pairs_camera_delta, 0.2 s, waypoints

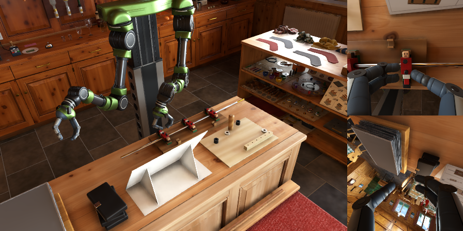R -497 100 1260, 15 96 -22, 68 6 73, 41, tips 0 -30 145, 12 29 147, -12 29 147. L -53 77 1596, 21 86 46, -88 38 -30, 19, tips 0 19 130, 12 -17 130, -12 -17 130. Base. Camera 1967, -6 -81 -58

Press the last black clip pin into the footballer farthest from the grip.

R: position x=-63 y=-44 z=-25 rotation rx=-8.9 ry=+2.8 rz=+10.2 grip=-1 thumb thumb_x=+0 thumb_y=+0 thumb_z=+1 index index_x=+0 index_y=+0 index_z=+1 middle middle_x=+0 middle_y=+0 middle_z=+1 | L: position x=+2 y=+1 z=+1 rotation rx=+6.3 ry=-2.6 rz=+7.4 grip=+1 thumb thumb_x=+0 thumb_y=+0 thumb_z=+0 index index_x=+0 index_y=+0 index_z=+0 middle middle_x=+0 middle_y=+0 middle_z=+0 | base forward=+0 left=+0 turn_left=+0.0
